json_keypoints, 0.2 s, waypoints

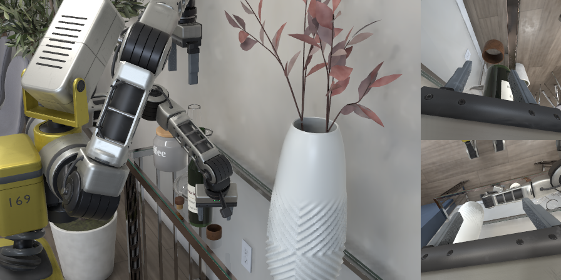R 341 2 1238, 0 0 -100, 0 100 0, 110. L 459 56 789, 16 39 -91, -92 39 0, 68. Camera -185 -1203 1627, 41 82 -39, 90 -44 1
{"right": {"points": [341.2, 2.3, 1357.8, 341.2, -62.7, 1237.8, 341.1, 67.3, 1237.8]}, "left": {"points": [439.7, 8.9, 897.9, 418.7, 72.7, 789.2, 499.5, 38.9, 789.1]}}

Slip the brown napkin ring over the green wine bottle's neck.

{"left": {"points": [440.3, 11.6, 879.5, 419.3, 75.5, 770.9, 500.1, 41.6, 770.7]}}
